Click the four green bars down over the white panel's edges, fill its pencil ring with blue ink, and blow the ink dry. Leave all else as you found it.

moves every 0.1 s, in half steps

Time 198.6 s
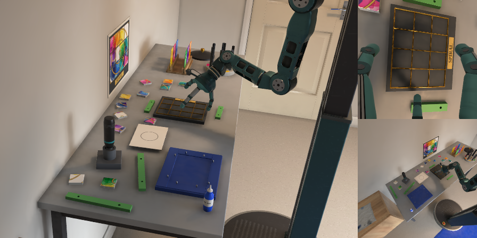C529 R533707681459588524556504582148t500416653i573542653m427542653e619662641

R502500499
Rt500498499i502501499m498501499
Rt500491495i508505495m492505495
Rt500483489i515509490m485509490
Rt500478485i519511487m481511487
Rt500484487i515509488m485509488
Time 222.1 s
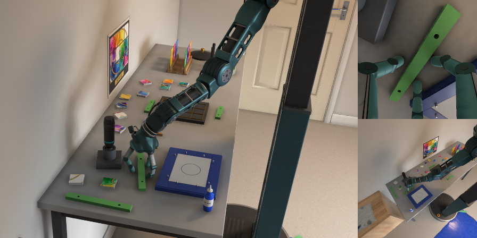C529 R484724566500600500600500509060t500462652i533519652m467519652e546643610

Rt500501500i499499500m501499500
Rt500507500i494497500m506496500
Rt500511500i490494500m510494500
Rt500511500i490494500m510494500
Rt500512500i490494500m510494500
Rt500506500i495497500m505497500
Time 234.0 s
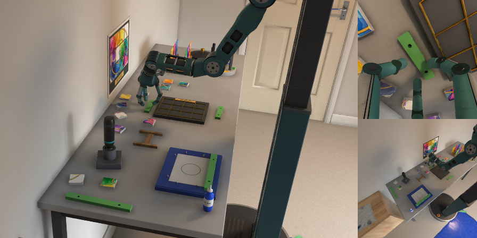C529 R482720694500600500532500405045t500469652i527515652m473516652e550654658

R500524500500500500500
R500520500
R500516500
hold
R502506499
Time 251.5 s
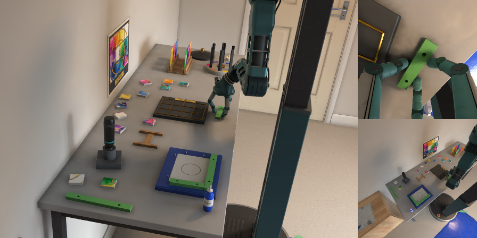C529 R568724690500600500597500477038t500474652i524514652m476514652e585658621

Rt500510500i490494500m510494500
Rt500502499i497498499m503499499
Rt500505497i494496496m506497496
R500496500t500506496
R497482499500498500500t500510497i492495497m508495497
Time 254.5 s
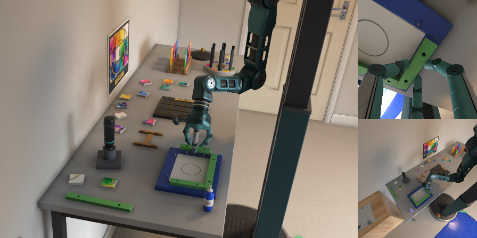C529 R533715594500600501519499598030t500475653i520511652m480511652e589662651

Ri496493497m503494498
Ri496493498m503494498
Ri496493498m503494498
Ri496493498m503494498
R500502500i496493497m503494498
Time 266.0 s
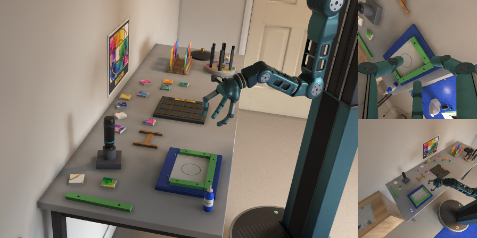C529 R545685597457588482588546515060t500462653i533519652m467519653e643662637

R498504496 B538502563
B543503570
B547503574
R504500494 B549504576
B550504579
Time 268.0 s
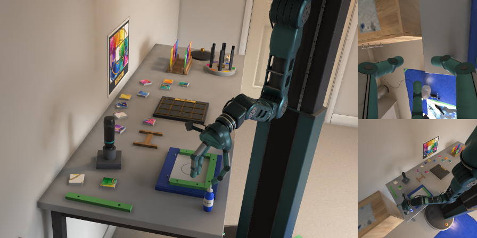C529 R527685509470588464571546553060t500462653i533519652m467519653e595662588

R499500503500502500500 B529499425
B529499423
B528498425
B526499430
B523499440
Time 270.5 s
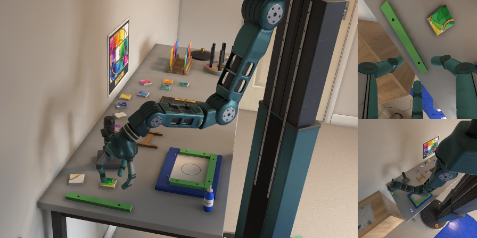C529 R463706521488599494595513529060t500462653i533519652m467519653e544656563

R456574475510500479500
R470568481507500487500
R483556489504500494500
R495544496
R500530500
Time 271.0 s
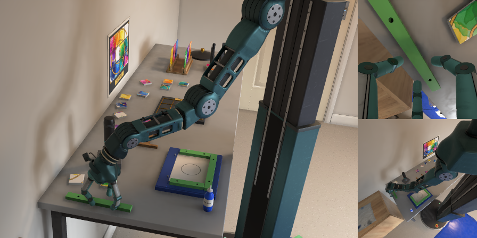C529 R457722517501600500596499529060t500462653i533519652m467519653e528647554

R501518502
hold
hold
Rm500500499
hold
Rt500504500i497498500m504498500
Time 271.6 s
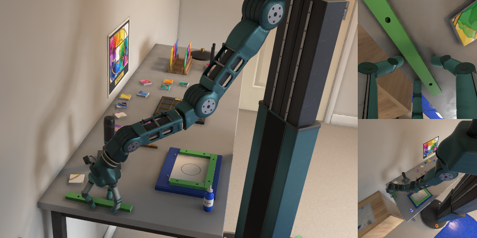C529 R457724517500600500596500529060t500462653i533519652m467519652e528646553

Rt500510500i492495500m509495500
Rt500512500i490494500m510494500
Rt500512500i490494500m510494500
Rt500512500i490494500m510494500
Rt500505500i492495500m506497500
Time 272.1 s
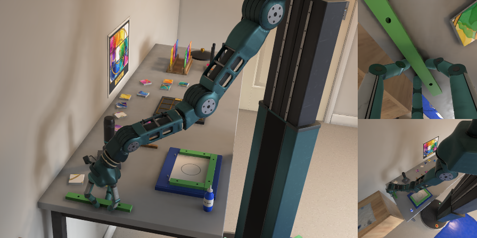C529 R456724517500600500596500529032t500477653i522513653m479512653e528646553

Rt500500499i501500500m504497500
Rt500504499i497498499m502499499
R502504499t500508497i493496497m506496497
Rt500510497i489494496m509495496
R502500499
R502490499
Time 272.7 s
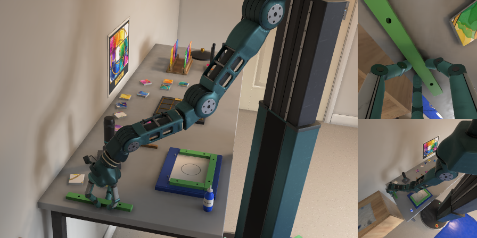C529 R457724517500600500596500529028t500479652i522513653m482510652e528646553

R504478503497504504500
R509466509493508513500
R521464519489514519500
R531464529482524527500
R541466537478532532500
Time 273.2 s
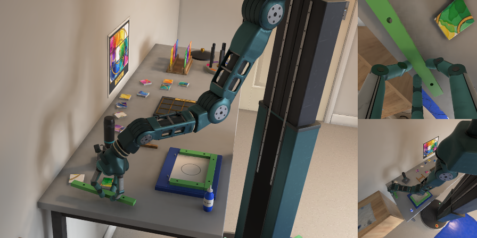C529 R460716520486599492597515517028t500480652i523513653m483510652e542656561

R550470544473538532500
R554474549473542530500
R559478553472546521500
R563482558474550511500
R569486564478556500500
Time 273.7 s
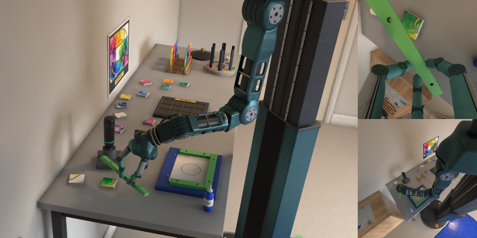C529 R475709534459589481589535471027t500480652i523513653m483510652e569662577

R569490566479558490500
R569494566481558485500
R569498564486556478500
R565504561492554471500
R558510556498552465500
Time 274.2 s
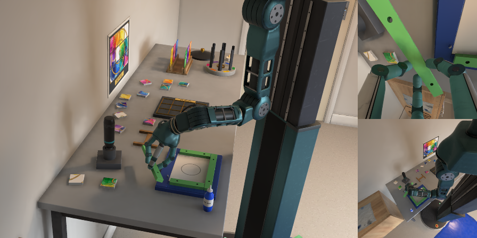C529 R494707552464592488564516425027t500481652i523513653m483510651e579662585

R552516550503548458500
R544520543504542455500
R535524534504534460500
R526526525504524469500
R514524515505514479500
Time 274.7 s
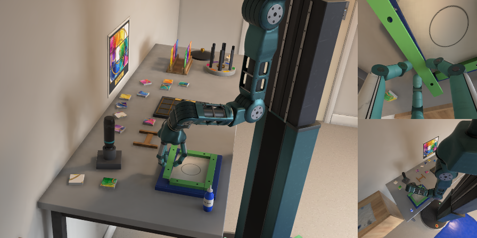C529 R506713563495600499536501407027t500481652i523513653m483510651e573662580

R508520507503508489500
R504510503
hold
R500500500
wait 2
R496500502
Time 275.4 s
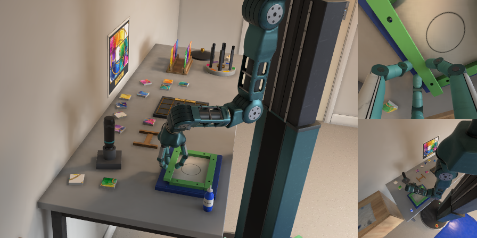C529 R508716564500600500533500406027t500481652i523513653m483510651e572663579

R496502505
R496504505
R496506505
R497510504
R500512500
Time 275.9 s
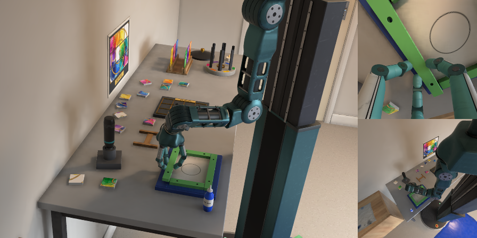C529 R506717566500600500533500406027t500481652i523513653m483510651e571663579

R500512500
R500510500
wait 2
Rt500505498i490494496
Rt500502499i495497498m503499499
Rt500499500i500500501m499500500
Ri501500500
Rt500498500i501501500m498501500
Rt500498500i502501500m498501500
Rt500496500i503502500m496502500
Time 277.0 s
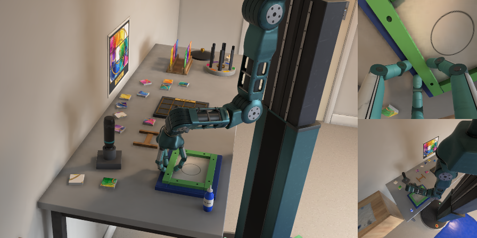C529 R506719566500600500533500406031t500479652i525514653m481511652e571663579

Rt500489500i507504499m491505500
Rt500491500m492505501
hold
Ri499500500m498501501
R500494500i496498500
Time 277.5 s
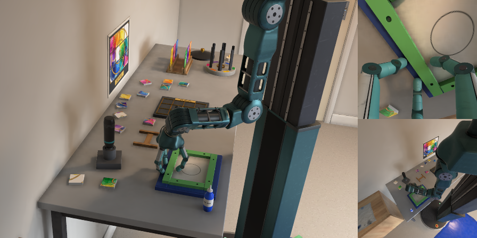C529 R507719566500600500533500406049t500469652i531518652m473516653e571663579

R500486500
R500480500
R502476499
R507476505
R518482513
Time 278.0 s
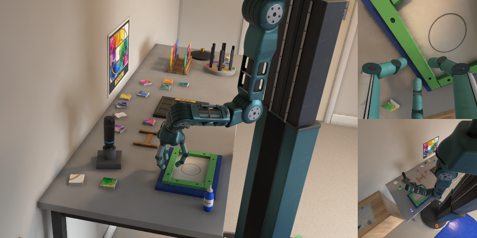C529 R507715566499600500533500406046t500469652i527516652m473516653e572663579

R527492518
R531498520
R524506517
R514512511
R505516504
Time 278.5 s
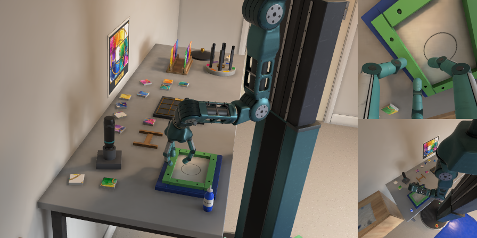C529 R514714570499600500533500406046t500469652i527516652m473516653e579662582

R500516500
R500514500
R500516500
R501520502
R501526502t500500501m499501501
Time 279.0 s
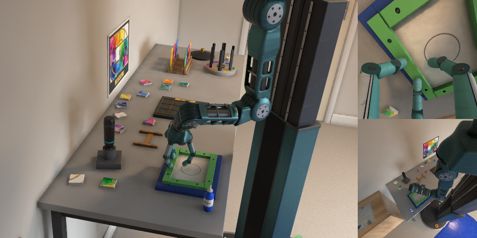C529 R513717570498600500533501406046t500469652i527516652m474515652e579662582

R501530502i498499499m501500500
R500530500t500503500i494496498m505497499
R500532500t500505499i491495497m508496498
Ri493496498
R502530499
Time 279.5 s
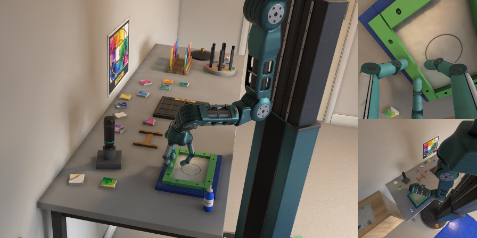C529 R513717571497600502532503405036t500471650i520512650m477514649e579662582

hold
Rm504498501
R504516495t500501501i501501500m502499501
R502500495t500499502i505503502m498501503
R493478495496498505500t500496502i509505503m493504503
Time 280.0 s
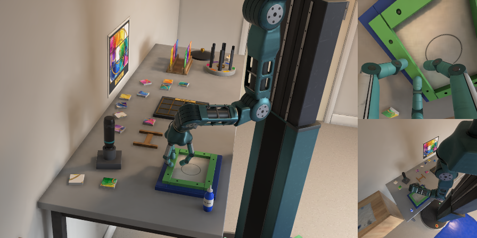C529 R513717571499600501533502405035t500471651i520511650m479512650e579662582

R482452496494500519500i509505503m492505503
R469434496494500532500
R454430494493500544500i503502500
R457430495494500541500
R471432497496500531500
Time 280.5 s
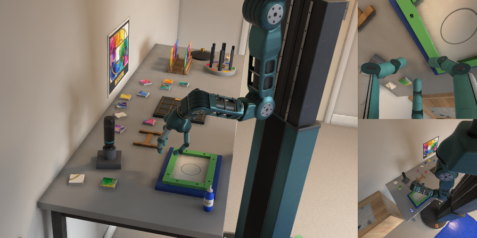C529 R504702569472596497532506405049t500467652i528516653m471517653e583661585

R500444500498500510500
R533460503501500488500
R550480506502500479500
R553496507503500476500
R539504505502500481500
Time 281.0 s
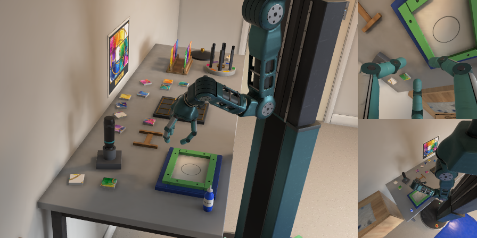C529 R511691570476597497532505405050t500467652i529517652m471517653e584661586

hold
R503502501501500497500
hold
hold
B496500505
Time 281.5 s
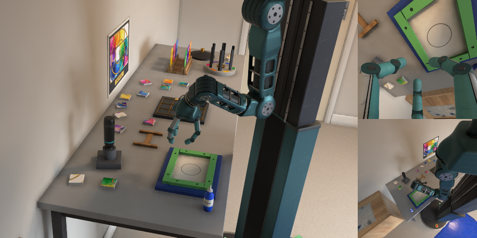C529 R514692570480598497532504405050t500467652i529517652m471517653e584661586

B487500516
B475499532
R505498502 B463498548
B454497559
R508496503 B447497566
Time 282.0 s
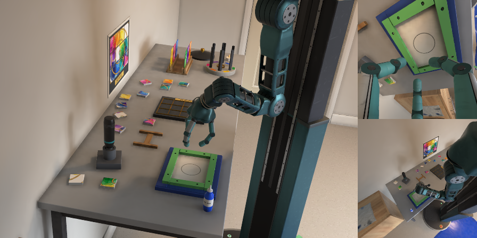C529 R529692568480598495544504410050t500467652i529517652m471517653e597661592

B443496570
R498500501500498500500 B441496574
B443496572
B446496567
B451496561
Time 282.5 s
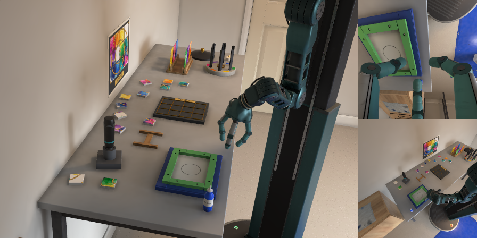C529 R562692569483598490567504426050t500467652i529517652m471517653e622661611

B460497548
B470498534
B482499520
R496506488 B493499505
B493499492
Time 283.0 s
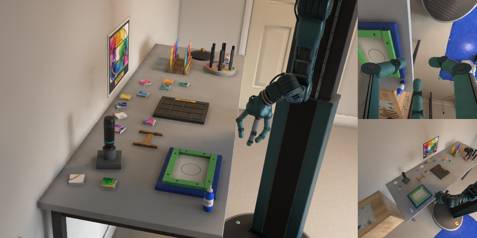C529 R578691575483598487575504434050t500467652i529517652m471517653e631661622

B484499478
R505498502500502500500 B472500462
B462501447
R506496524 B453502437
B446503430
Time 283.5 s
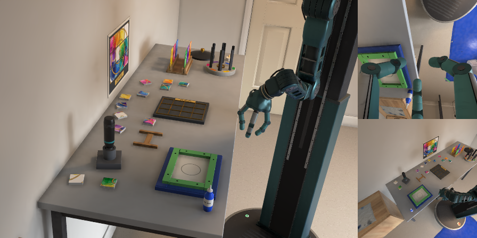C529 R581692594482598491565505424050t500467652i529517652m471517653e641661636

B443503425
R504500495 B443504424
B445504425
B449504431
B455503440
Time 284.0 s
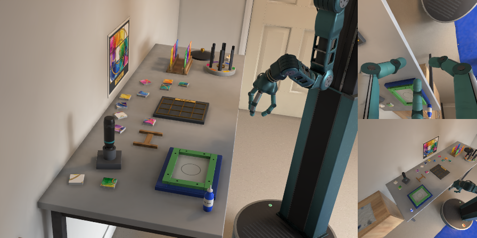C529 R595691633480598495542504409050t500467652i529517652m471517653e663661656

B463502452
B474502466
B485501479
B496501492
R497504490 B507501493
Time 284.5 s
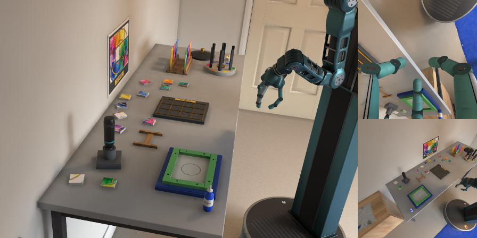C529 R604691649480598497531504405050t500467652i529517652m471517653e675661663

B517501482
B527500467
R497502504500500500500 B536499453
B543499443
B549498437
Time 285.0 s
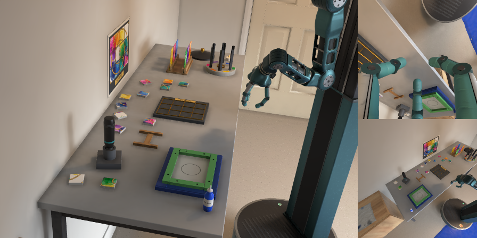C529 R588691652479598501518504402050t500467652i529517652m471517653e660661658

B554497429
B558496424
R501502502 B560496423
B560496423
B559496424
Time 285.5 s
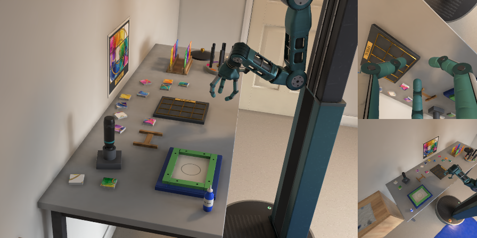C529 R558692669481598506490505401050t500467652i529517652m471517653e630661654

B556496428
B551496434
B545497442
R499500498 B538498454
B530498464
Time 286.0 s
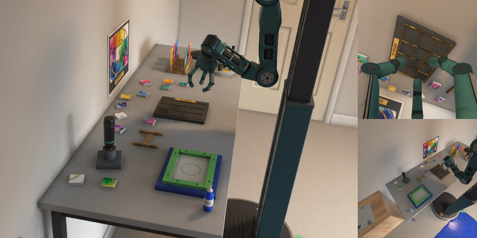C529 R538692689483598511467504406050t500467652i529517652m471517653e602661658

B521499474
B511499488
R507496496
hold
hold
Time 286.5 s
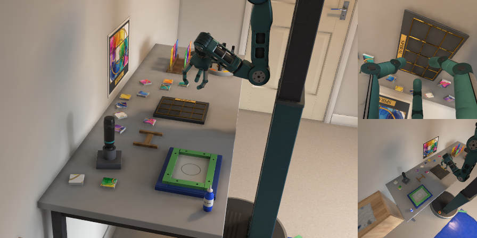C529 R534692694483598511463504407050t500467652i529517652m471517653e597661660

hold
hold
hold
hold
hold
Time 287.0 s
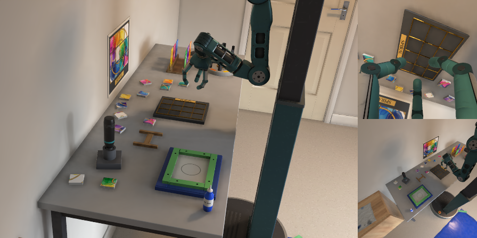C529 R533692694483598511463504407050t500467652i529517652m471517653e597661660

R486500482497496508500 B500500500
R467500463495490516500
R455502442493486522500
R450502424490486525500
R450502411487486527500
